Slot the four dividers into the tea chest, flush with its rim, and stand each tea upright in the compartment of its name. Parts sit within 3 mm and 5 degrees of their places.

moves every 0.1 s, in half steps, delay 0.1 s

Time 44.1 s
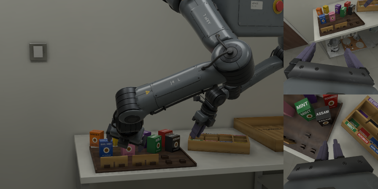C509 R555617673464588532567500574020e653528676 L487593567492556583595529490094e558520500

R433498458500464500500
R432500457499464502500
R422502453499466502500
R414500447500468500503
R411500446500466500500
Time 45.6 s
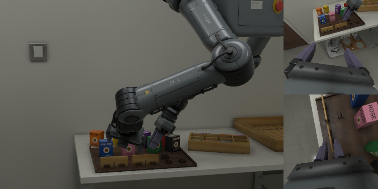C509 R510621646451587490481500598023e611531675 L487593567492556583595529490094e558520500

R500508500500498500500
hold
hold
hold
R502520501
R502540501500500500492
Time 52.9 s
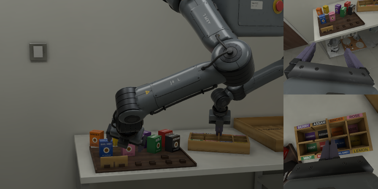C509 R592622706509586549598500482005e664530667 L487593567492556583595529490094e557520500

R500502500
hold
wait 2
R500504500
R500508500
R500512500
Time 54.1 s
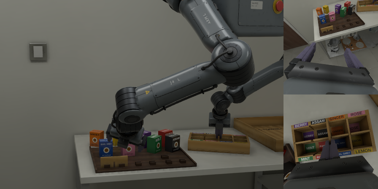C509 R591625706509586549598500482005e662530668 L487593567492556583595529490094e558520500

R500514500
R500500500498500499500
hold
hold
hold
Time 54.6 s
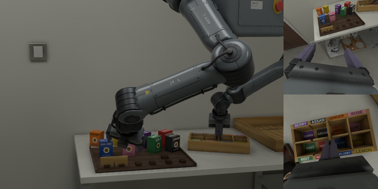C509 R591626706509587549598500481005e662530668 L487593567492556583595529490094e557520500

hold
hold
R500498500499500502500
hold
R502500501
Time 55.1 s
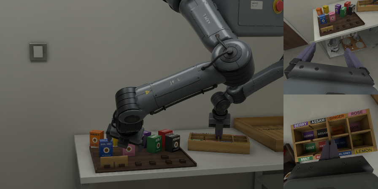C509 R591626706509587549598501482005e663530667 L487593567492556583595529490094e558520500

R503502499
R503504499
R501504498
R499502497
R498502499
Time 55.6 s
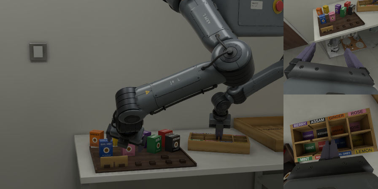C509 R592626705509587549598501481005e663530667 L487593567492556583595529490094e558520500

hold
R500502500
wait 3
R500502500
R500506500
R499510502
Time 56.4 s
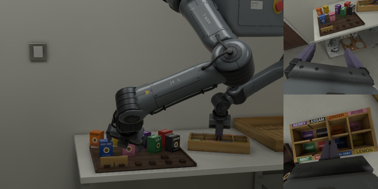C509 R592627705509587549598501481005e662530667 L487593567492556583595529490094e557520500

R499512502
R500510500
R500510500
R500512500499500497500
R500512500
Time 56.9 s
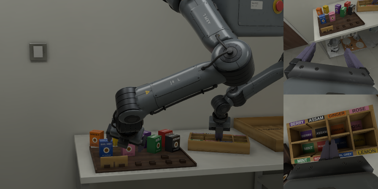C509 R592630706509587549598500482005e660532667 L487593567492556583595529490094e558520500

R500508500500500500500
R500500500500500500500
hold
hold
hold
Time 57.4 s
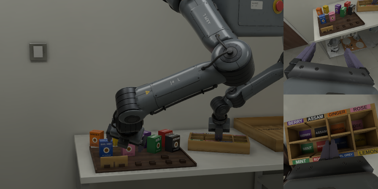C509 R591631706510587548598499481005e659532667 L487593567492556583595529490094e558520500

hold
hold
R502500501500500500510
R502500501500500500509
hold
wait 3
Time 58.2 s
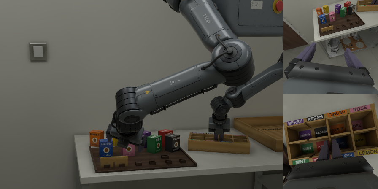C509 R592631706510587548598499482014e660532667 L487593567492556583595529490094e557520500

hold
R500484500
R500458500
R498448499500494500500
R493454497502482501500
R482464492502472501500
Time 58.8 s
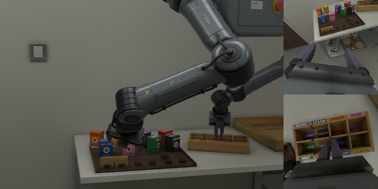C509 R591623706508587549599499485014e663530668 L487593567492556583595529490094e557520500

R469472486500466500503
R451478477500464500500
R434482465500462500500
R422486455500462500500
R409490449502464501500
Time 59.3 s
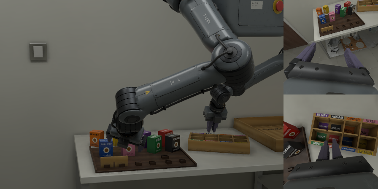C509 R579616699491587549598499519017e664525674 L487593567492556583595529490094e557520500

R403494447501466503500
R401496443500468500500
R407498444500466500500
R410500447499464502500
R415500450500464500503e445514499
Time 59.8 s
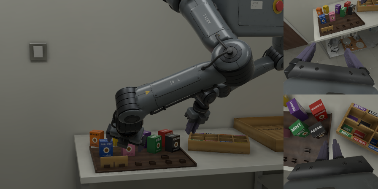C509 R550615683473586543585500552017e644529678 L487593567492556583595529490094e558520500

R416500448500462500500e444512496
R416500448499462502500e444508498
R415500450499462502500e439506498
R415500450500462500500e438506496
R416498448500462500500e435504492
